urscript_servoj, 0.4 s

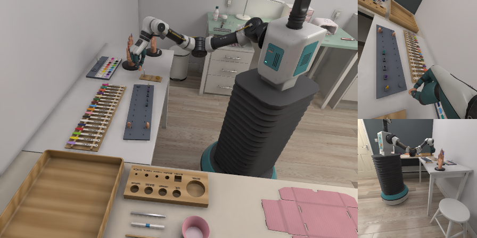R joints 40 48 89 59 -86 -16, 559 -473 901, 1 0 -100, 95 31 1, 0, tips 15 37 124, 16 56 126, 6 44 66, -10 40 59, -21 40 53. Torso joints 247. Base. Camera 1004 558 1516, -44 -60 -66, -85 53 8
servoj([0.7003, 0.8395, 1.5485, 1.0267, -1.5017, -0.2844])
rq_move(255)
set_thumb([0.015, 0.037, 0.124])
set_index([0.016, 0.056, 0.126])
set_middle([0.006, 0.044, 0.066])
set_ring([-0.010, 0.040, 0.059])
set_little([-0.021, 0.040, 0.053])
set_torso([0.247])
set_base([0.000, 0.000, 0.0000])

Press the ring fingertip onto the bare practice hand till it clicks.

servoj([0.7560, 0.9566, 1.5469, 0.8731, -1.5177, 0.0707])
rq_move(254)
set_thumb([0.017, 0.056, 0.118])
set_index([0.019, 0.039, 0.119])
set_middle([0.006, 0.045, 0.063])
set_ring([-0.010, 0.042, 0.057])
set_little([-0.021, 0.041, 0.052])
set_base([0.000, 0.000, 0.0001])
